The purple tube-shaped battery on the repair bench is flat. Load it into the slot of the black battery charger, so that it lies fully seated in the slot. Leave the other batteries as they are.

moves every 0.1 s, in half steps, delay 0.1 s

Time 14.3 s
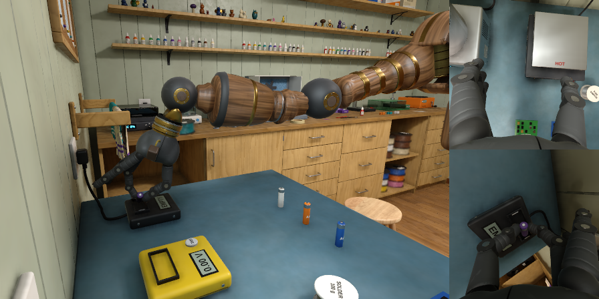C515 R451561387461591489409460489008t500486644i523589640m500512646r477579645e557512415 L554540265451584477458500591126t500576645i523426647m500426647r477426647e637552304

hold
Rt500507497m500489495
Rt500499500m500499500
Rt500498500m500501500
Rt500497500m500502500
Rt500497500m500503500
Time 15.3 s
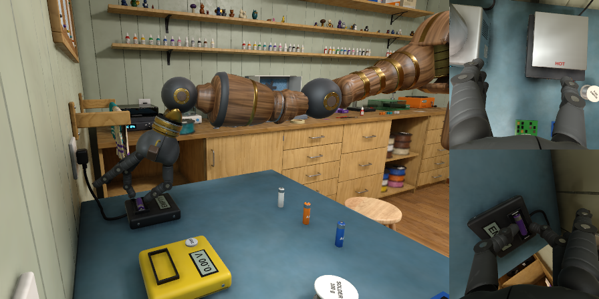C515 R451561387461591489409460489019t500481645i523590639m500518647r477582643e557512415 L554540265451584477458500591126t500576645i523426647m500426647r477426647e637552304

Ri500508493r500515490
R502496499i500507494r500511492
R502488499i500507494r500508494
R501474502
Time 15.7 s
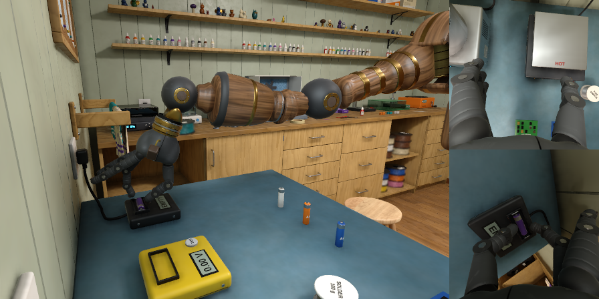C515 R452561387461591489409460489021t500480645i523597634m500518647r477599632e557512415 L554540265451584477458500591126t500576645i523426647m500426647r477426647e637552304

R499458504i500504496r500502498
R501444510i500504496
R502430518
R503426524i500504496r500501499
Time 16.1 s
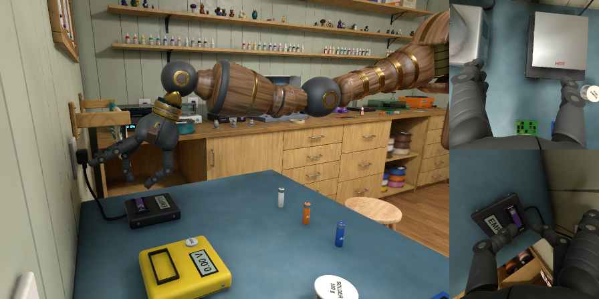C515 R452551388461591489409460489021t500480645i523599633m500519647r477602630e557511416 L554540265451584477458500591126t500576645i523426647m500426647r477426647e637552304

R503432528
R503448524
R503466516
R501482508i500504496
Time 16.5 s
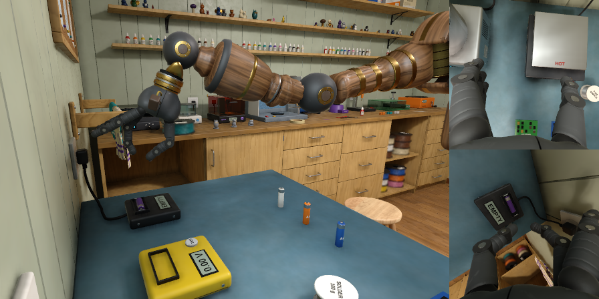C515 R452538394461591489409459489021t500480645i523598633m500519647r477602629e555508419 L554540265451584477458500591126t500576645i523426647m500426647r477426647e637552304

hold
hold
Ri500504496
hold
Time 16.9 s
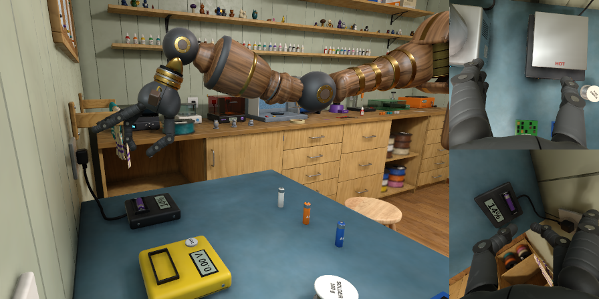C515 R452536394461591489409460489021t500480645i523598633m500519647r477602629e555508420 L554540265451584477458500591126t500576645i523426647m500426647r477426647e637552304

hold
hold
Ri500504496
hold
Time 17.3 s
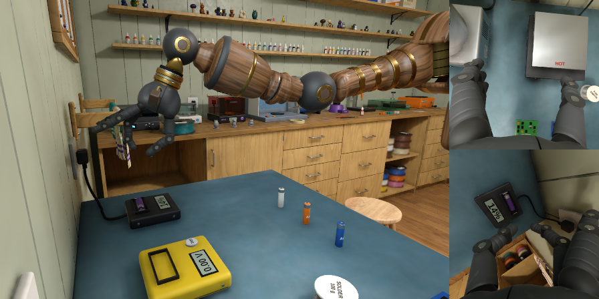C515 R452536394461591489409460489021t500480645i523598633m500519647r477602629e555507420 L554540265451584477458500591126t500576645i523426647m500426647r477426647e637552304

hold
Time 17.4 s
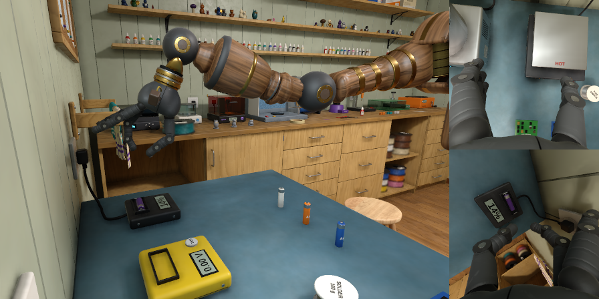C515 R452536394461591489409460489021t500480645i523598633m500519647r477602629e555507420 L554540265451584477458500591126t500576645i523426647m500426647r477426647e637552304

hold
Ri500504496
hold
hold
hold
Ri500504496
hold
hold
hold
Ri500504497
hold
hold
Ri500504496
hold
Ri500504497
Ri500502498
Ri500503497
done
